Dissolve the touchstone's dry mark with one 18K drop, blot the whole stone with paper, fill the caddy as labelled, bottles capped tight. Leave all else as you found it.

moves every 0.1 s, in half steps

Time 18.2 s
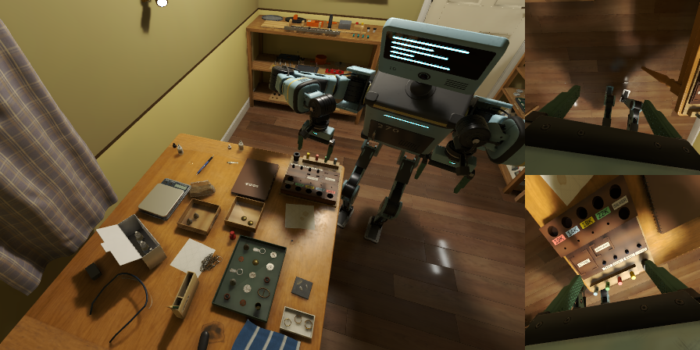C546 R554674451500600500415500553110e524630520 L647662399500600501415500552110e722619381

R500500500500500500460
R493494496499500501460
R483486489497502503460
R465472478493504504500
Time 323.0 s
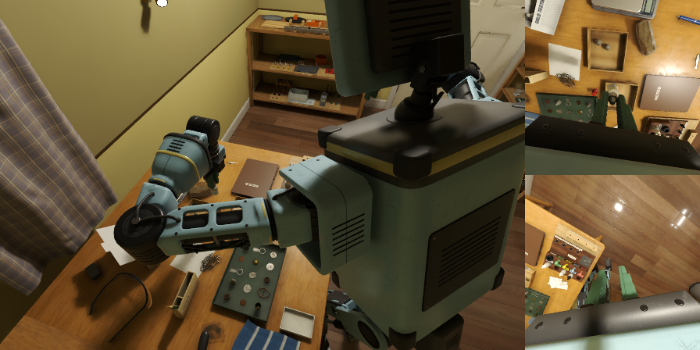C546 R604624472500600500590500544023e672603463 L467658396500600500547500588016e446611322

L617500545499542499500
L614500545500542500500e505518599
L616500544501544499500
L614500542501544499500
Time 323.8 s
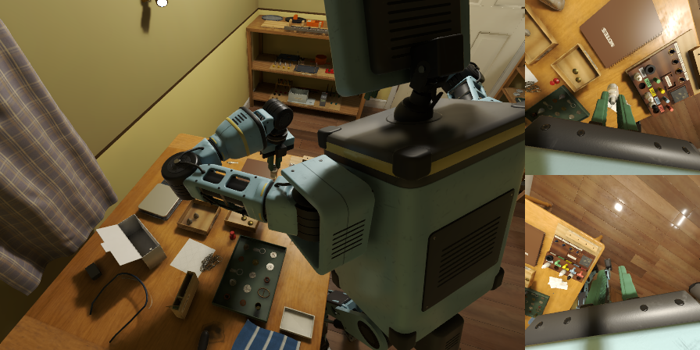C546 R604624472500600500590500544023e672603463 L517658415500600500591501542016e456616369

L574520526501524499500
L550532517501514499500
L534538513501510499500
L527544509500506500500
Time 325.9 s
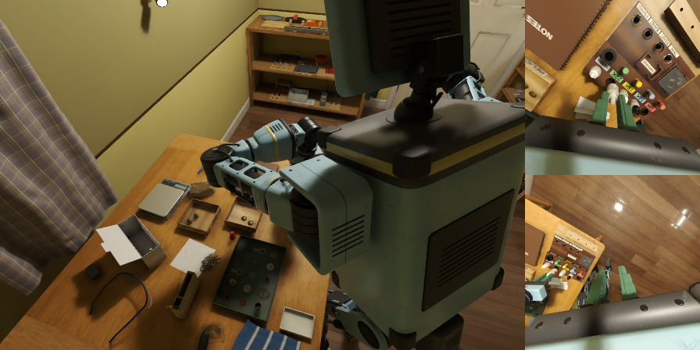C546 R604624472500600500590500544023e672603463 L542680422500600500598500521016e473627387

L542444488500520500500
L555458483500532500500
L569478480500546500500
L576496478499554501500
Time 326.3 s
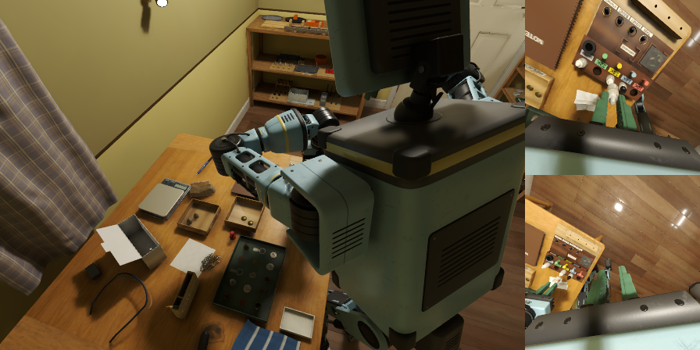C546 R604624472500600500590500544023e672603463 L554669419500600500600500497016e480623394

L567514481499546501500
L551526484500530500500
L536536488500516497500
L528542491
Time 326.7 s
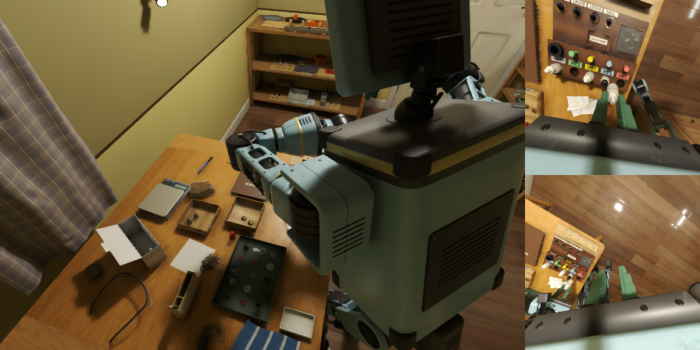C546 R604624472500600500590500544023e672603463 L566674415500600500596500472016e490626400

L522542494500502500500
L520538494500502500500
L515530495500502500500
L508518497e507502501
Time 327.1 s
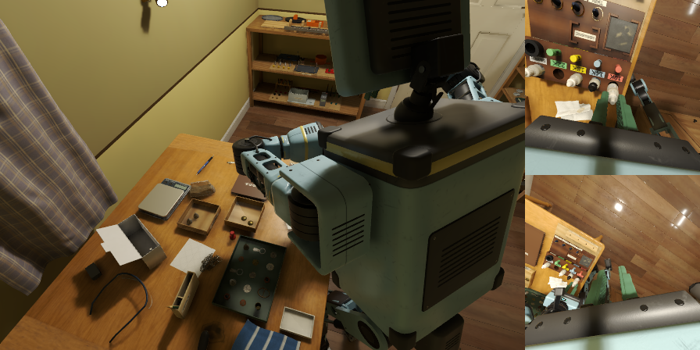C546 R604624472500600500590500544023e672603463 L570681414500600499596500471016e494631400

L504508498
hold
hold
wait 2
L499502499
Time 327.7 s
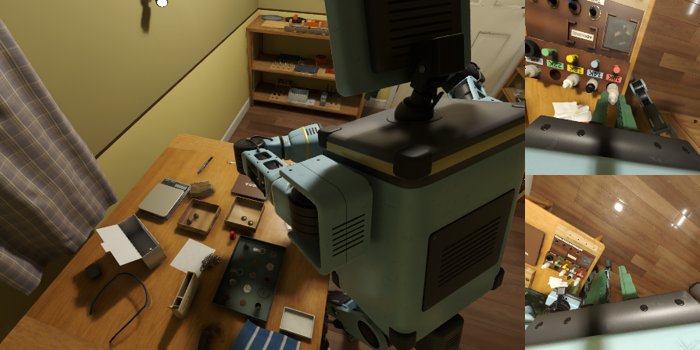C546 R604624472500600500590500544023e672603463 L571683413500600500596500471016e494631400

L497506497
L497508497
L497508497
L499506499
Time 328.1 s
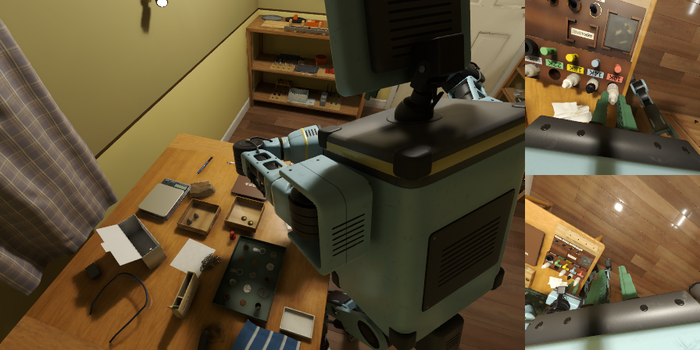C546 R604624472500600500590500544023e672603463 L570684413500600500596500471016e493631399

L500506500
L500508503
L500510503
L500508503
